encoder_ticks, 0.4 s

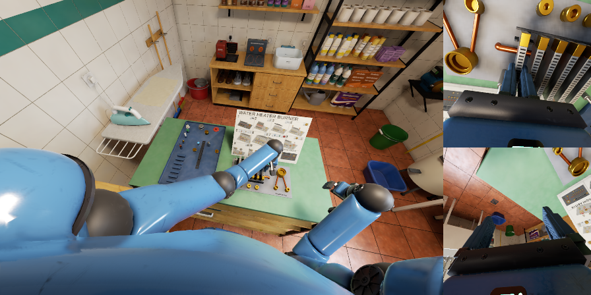R joints 32 -2 139 0 -111 0, 390 -410 1106, 37 -23 -90, 53 85 1, 94. L joints -38 39 48 0 -87 40, 534 -133 933, 0 0 -100, -5 100 0, 11. Torso joints 803. Base. Camera 100 16 1718, 55 13 -82, 23 -97 0
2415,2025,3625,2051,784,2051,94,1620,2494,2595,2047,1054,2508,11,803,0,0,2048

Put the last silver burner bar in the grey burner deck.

2416,2024,3625,2051,784,2051,94,1620,2495,2587,2046,1062,2508,21,803,0,0,2048
